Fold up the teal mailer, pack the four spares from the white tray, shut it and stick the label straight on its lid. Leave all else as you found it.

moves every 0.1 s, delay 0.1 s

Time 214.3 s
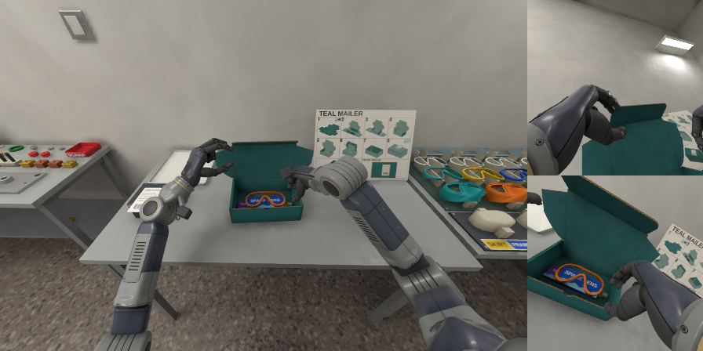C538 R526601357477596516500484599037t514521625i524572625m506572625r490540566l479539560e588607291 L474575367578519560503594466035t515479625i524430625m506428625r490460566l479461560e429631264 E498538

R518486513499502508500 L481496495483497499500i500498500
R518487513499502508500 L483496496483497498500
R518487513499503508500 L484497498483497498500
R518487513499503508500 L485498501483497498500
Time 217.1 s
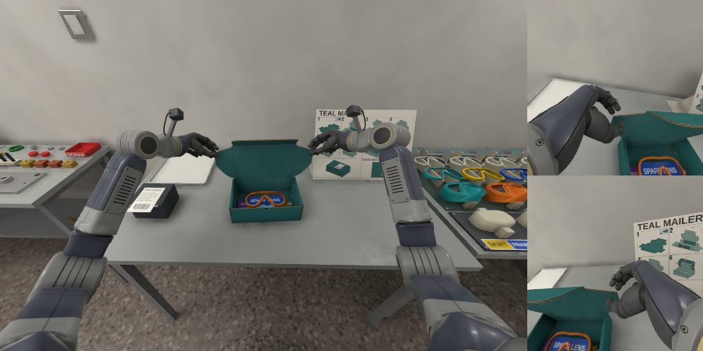C539 R543585391427567517519496598023t515530623i524567625m506567625r490540565l478539558e587602296 L461585387571566524529503404023t516470623i524432625m506432624r490459565l479461559e407598289 E498538

R496503500 L504504500i500499501
R499500499 L501500499i500498501r500500501l500500501
hold
hold
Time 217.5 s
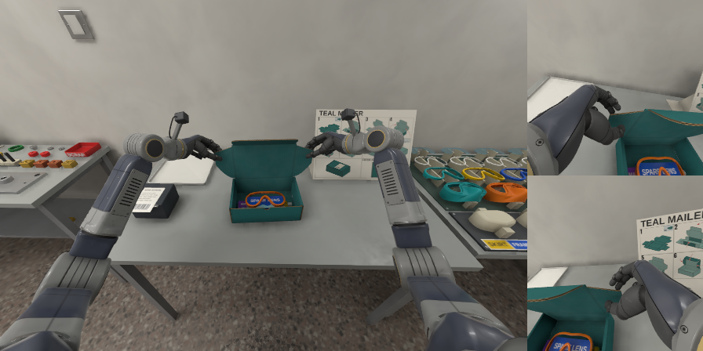C539 R542586391427567517519496598030t515524624i524569626m506569626r490540566l478539559e587602296 L462586387571566524529503404029t515475624i523431626m506431625r490460566l478461560e407598289 E498538

R500499499
hold
hold
L499498499
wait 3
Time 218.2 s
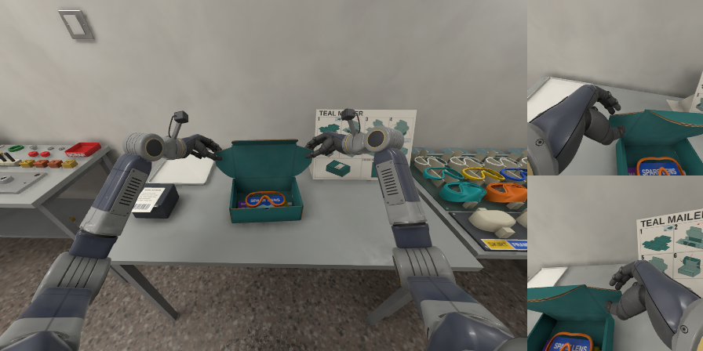C539 R542586391427567517519496598030t515524624i524569626m506569626r490540566l478539559e587602296 L462586387571566524529503404030t515476624i523431626m506431625r490460566l478461560e407598290 E498538

Rt500506500i500494500m500494500 Lt500496500i500505500m500504500
hold
Ri500493500m500494500 Li500506500m500505500
Rt500504500i500493500m500494500 Lt500497500i500506500m500505500
Rt500504500i500493500m500494500 Lt500497500i500506499m500505500
